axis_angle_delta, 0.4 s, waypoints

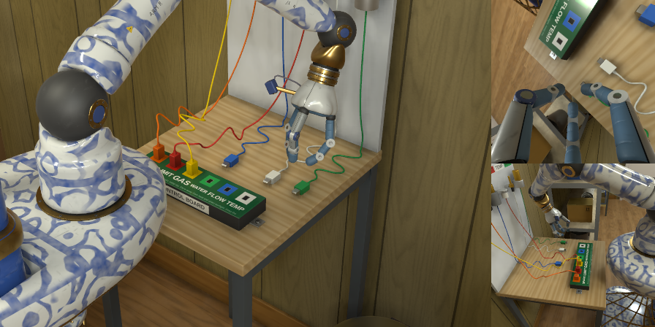R 465 -159 833, -46 -2 -89, 88 10 -46, 30, tips 0 -23 146, 19 11 146, -20 11 147. Camera -647 -911 1717, 65 52 -56, 62 -78 0

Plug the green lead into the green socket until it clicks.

position: 2.3 -0.3 -4.9; rotation: -0.25 0.52 -0.82 8.7; thumb: 0.0 0.0 0.0; index: 0.0 0.0 0.0; middle: 0.0 0.1 0.0
